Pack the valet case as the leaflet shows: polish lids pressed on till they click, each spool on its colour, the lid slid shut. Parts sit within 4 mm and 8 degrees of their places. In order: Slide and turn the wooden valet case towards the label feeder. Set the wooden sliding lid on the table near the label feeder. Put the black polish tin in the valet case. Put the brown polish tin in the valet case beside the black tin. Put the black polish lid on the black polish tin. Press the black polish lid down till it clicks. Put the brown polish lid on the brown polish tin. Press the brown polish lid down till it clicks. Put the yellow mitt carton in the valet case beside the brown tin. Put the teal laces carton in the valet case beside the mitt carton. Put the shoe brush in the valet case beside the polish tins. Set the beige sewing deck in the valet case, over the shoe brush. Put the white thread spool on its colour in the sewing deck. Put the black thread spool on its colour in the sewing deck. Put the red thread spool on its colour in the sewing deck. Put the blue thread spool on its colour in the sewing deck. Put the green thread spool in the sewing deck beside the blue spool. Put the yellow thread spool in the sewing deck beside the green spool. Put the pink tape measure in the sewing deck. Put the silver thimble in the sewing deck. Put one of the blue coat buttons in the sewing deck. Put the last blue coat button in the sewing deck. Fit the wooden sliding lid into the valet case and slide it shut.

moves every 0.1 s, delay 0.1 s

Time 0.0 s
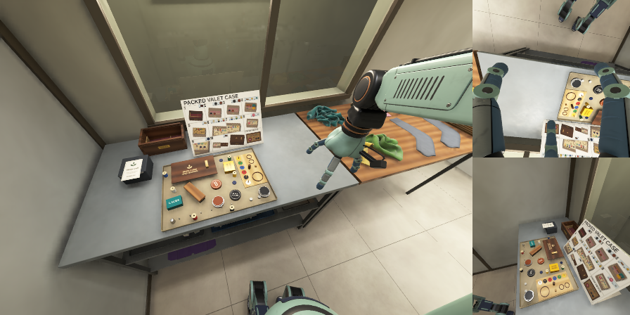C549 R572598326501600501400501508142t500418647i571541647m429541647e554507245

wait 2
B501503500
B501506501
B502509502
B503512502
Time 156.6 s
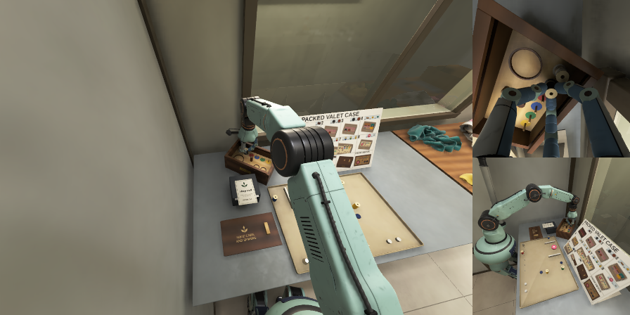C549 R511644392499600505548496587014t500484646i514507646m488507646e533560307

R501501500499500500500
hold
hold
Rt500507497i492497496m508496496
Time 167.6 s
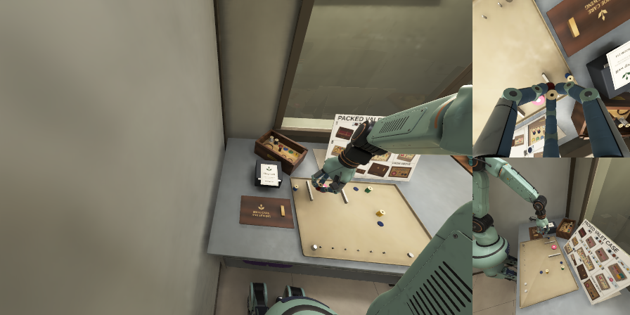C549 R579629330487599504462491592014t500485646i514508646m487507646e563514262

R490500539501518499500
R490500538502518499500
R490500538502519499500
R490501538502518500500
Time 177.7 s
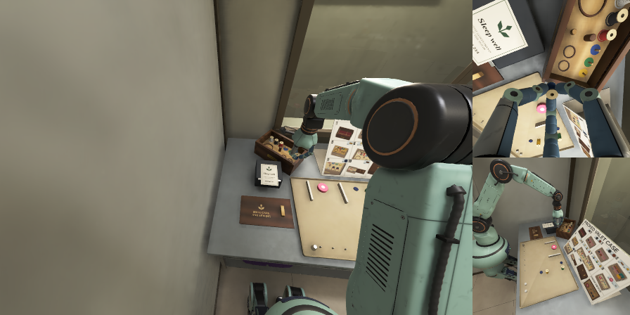C549 R567628370503600507581494558014t500486646i514508646m487507646e558530287

R499501549501493500500
R498503548501493500500
R498510539501495500500
R499517527501496500500
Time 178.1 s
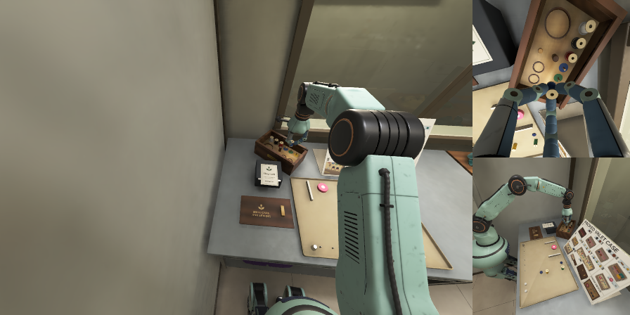C549 R566629392502600507575494566014t500486646i514508646m487507646e558548302

R500517514
R500513505
R500507501
hold
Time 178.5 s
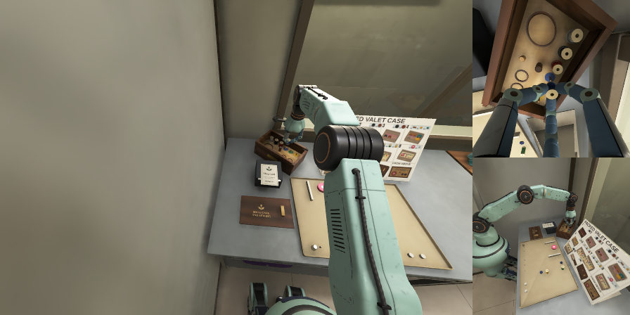C549 R566635399502600508572493569014t500486646i514508646m487507646e559560309

R500500500501500500500
hold
hold
hold
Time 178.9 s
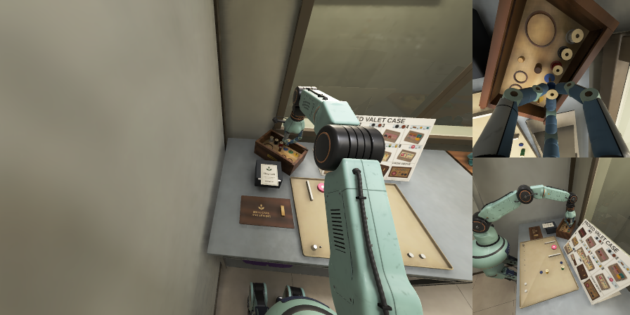C549 R566636399502600509572493569014t500486646i514508646m487507646e559560308

hold
R500506501498500501500
R500511501496500501500
R501512500496500501500
R500511500
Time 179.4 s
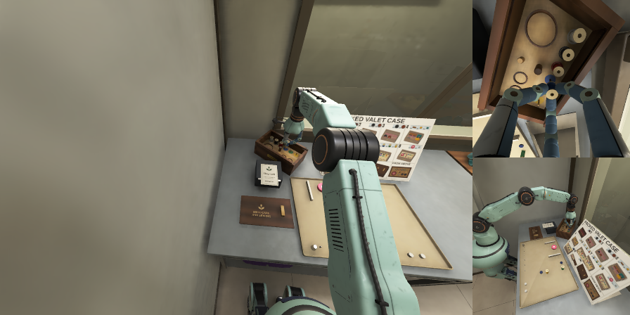C549 R566638399501600506572495569014t500486646i514508646m487507646e559564310

R500511500
R500510500
hold
R500502500
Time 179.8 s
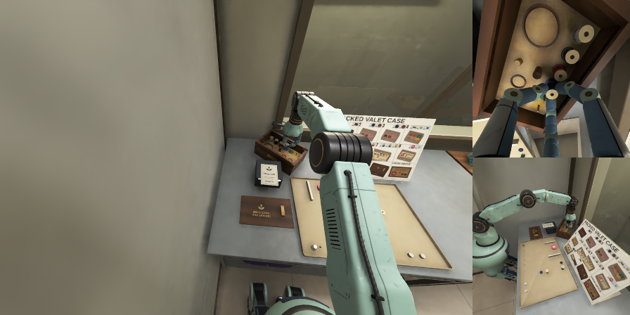C549 R566643399500600504572497569014t500486646i514508646m487507646e559567311

hold
hold
Rt500504498i495497497m505497497
Rt500501500i499500500m501500500
Rt500498500i502501500m498501500
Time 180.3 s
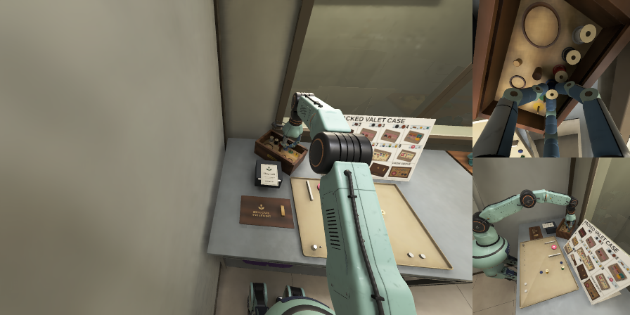C549 R566644399500600504572497569015t500485646i514508646m486508646e559567311

Rt500496500i504502500m497502500
hold
Rm498501500
Ri502503501
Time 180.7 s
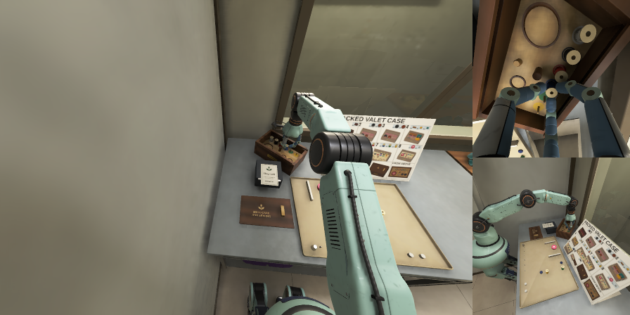C549 R566644399500600504572497569021t500482647i516508646m484509646e559567311

Ri502503501
R500493500i502504501
R499481499i503504501
R507478492
R521487478t500499500i499499500
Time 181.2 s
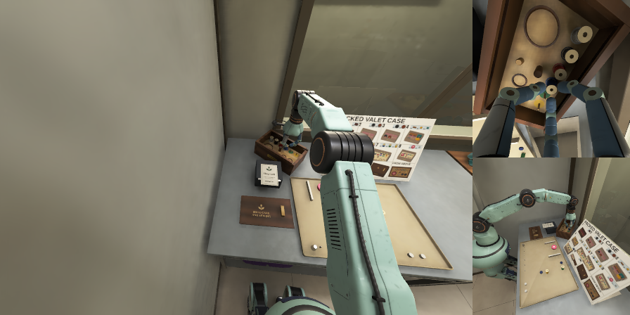C549 R566640399500600504572497569023t500481647i518511646m483509646e559565310

R532495468501499500500t500498500m499501500
R537498464
R538500464i500499500
R537500466
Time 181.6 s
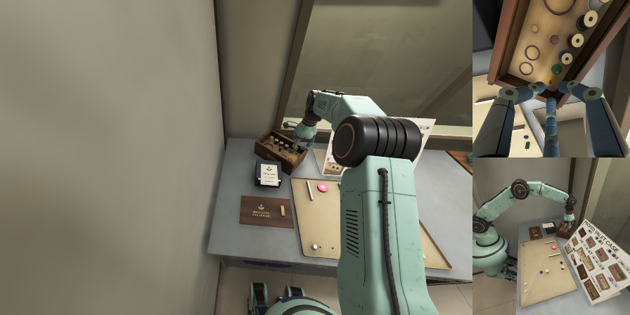C549 R578636387500600505572496570024t500480647i517511646m483510646e564548302

R539500467500499500500
R539500467
R540500467500500499500
R541500469501500499500
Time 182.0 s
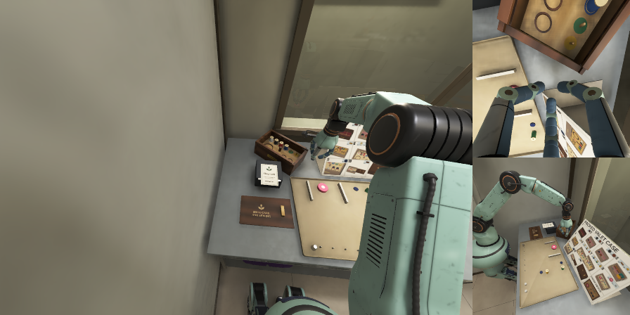C549 R595636372500600506571496570025t500479647i518510646m482510646e571538293

R542500470
R542500472500499500500
R543500474
R545500475500499499500
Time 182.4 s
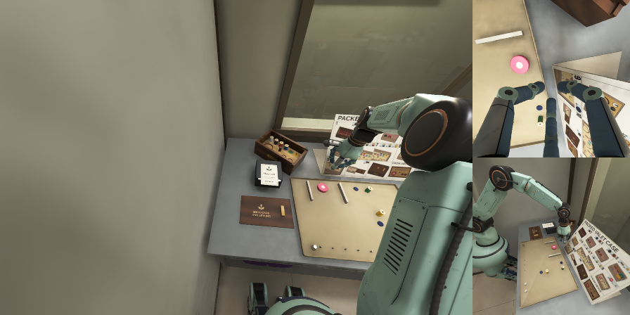C549 R614636359500600507570494571025t500479647i518510646m482510646e578534286

R547501477
R547501479
R547502480501500499500
R545505480501499499500
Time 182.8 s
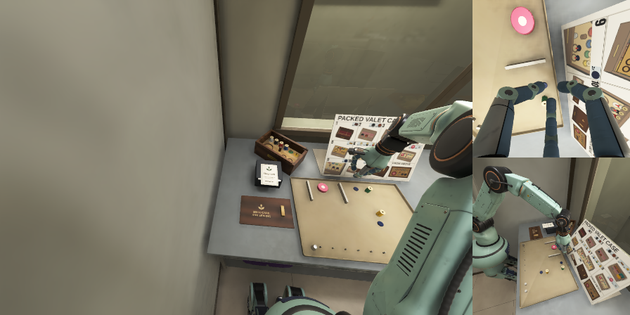C549 R634637349501600507570494572025t500479647i518510646m482510646e588535282

R537512483
R525521490
R514525494
R506519498
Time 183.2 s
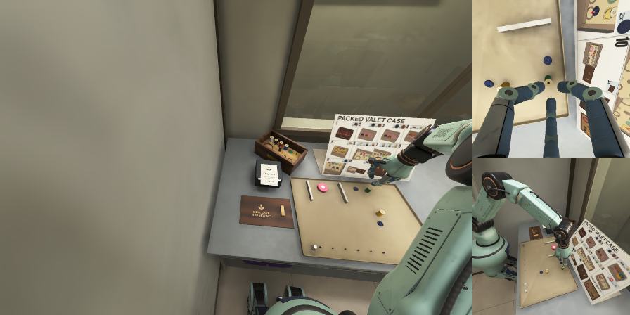C549 R650642342501600508569493572025t500479647i518510646m482510646e596540281

R501511499
R500505500
hold
hold
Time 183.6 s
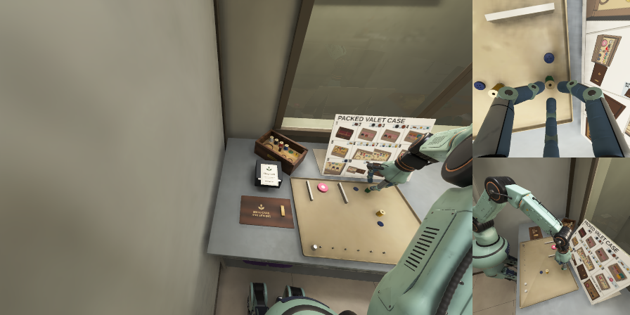C549 R652648341501600508569493572025t500479647i518510646m482510646e598542282

hold
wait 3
R500510499t500497500i503502500m498501500
R501519499
R501519500m498501500
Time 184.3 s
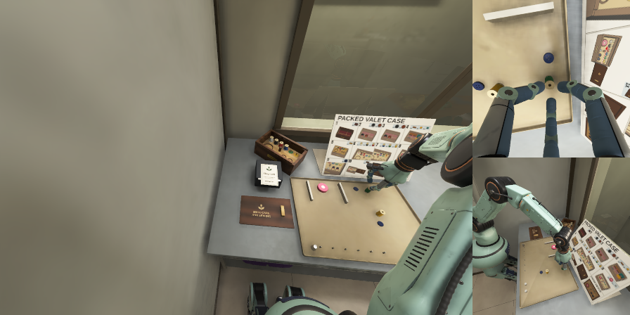C549 R652649341502600508569493572026t500479647i518510646m482510646e599543282

R500513500
R499507500
R500502500
hold
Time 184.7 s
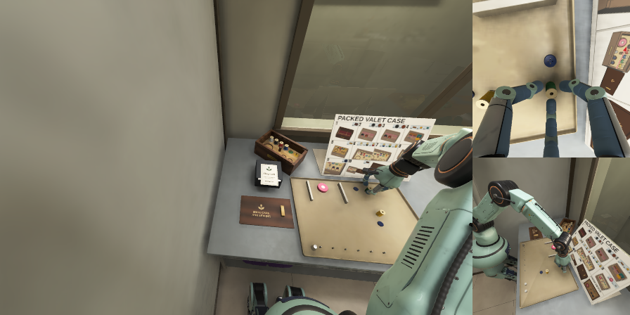C549 R652656341501600508569493572031t500476647i521512646m480511646e600546284

hold
Rt500505500i496498500m504498500
hold
Rt500505500m504498500
Rt500505500i496498500m504497500
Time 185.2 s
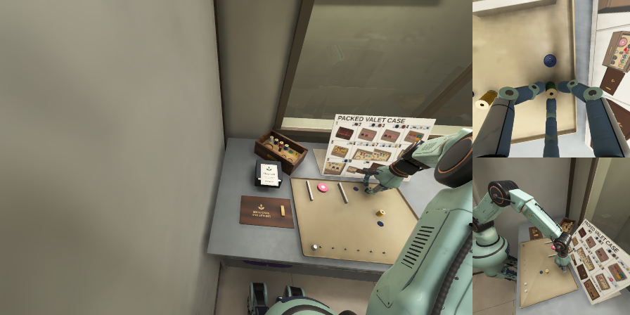C549 R652656341502600508569493572024t500481647i518510646m483510647e600546284

Rt500505500i496498500m504497500
Rt500505500i496498500m504497500
Ri496497500m502499500
Rt500503498i496498498m504498498
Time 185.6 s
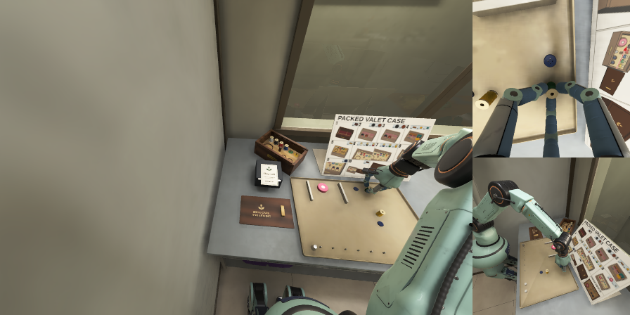C549 R652656341502600508569493572017t500485647i515509647m486508647e600546284

Rt500506496i492495495m508495495
Rt500509495i489494493m512493493
R500498500
R500486500i490495495
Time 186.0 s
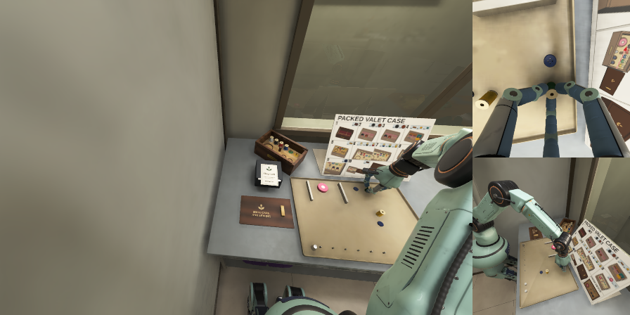C549 R652656341502600508569493572014t500486646i514508646m487507646e600546284

R499471500
R494459502
R486454506
R472464511
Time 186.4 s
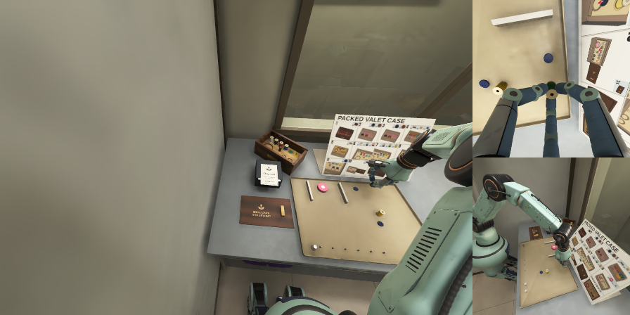C549 R650642342502600509569493572014t500486646i514508646m487507646e597540281

R459477517500501500500
R451489521
R450497522
R451500523
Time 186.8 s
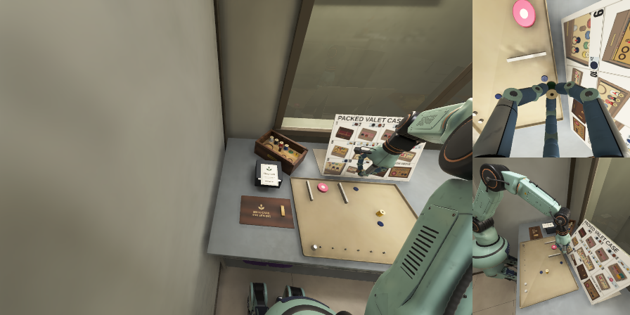C549 R632633349502600509570492571014t500486646i514508646m487507646e587532280

R451500524500501501500
R451499526
R453499528500501500500
R455500531
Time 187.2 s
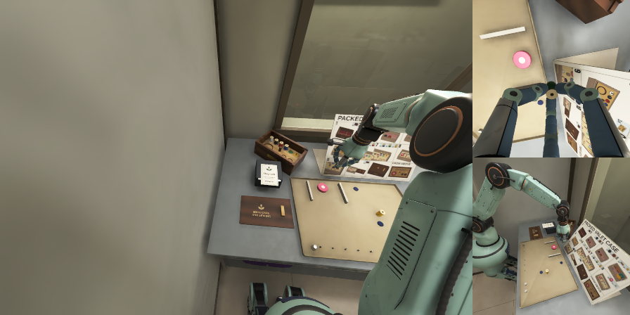C549 R610632360502600508570493571014t500486646i514508646m487507646e577531284

R456500532
R457500534500501501500
R460499537
R461500538
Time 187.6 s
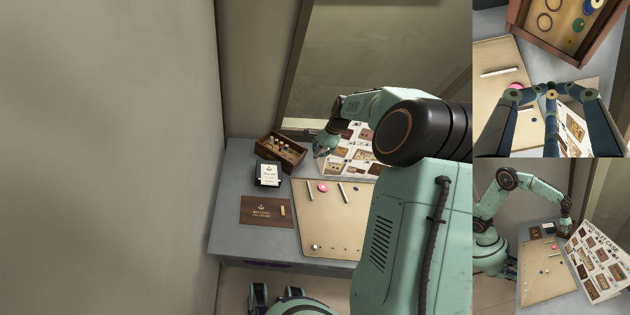C549 R591632375502600508572493570014t500486646i514508646m487507646e569536291

R463500537
R467501534501501500500
R472504528
R482508518
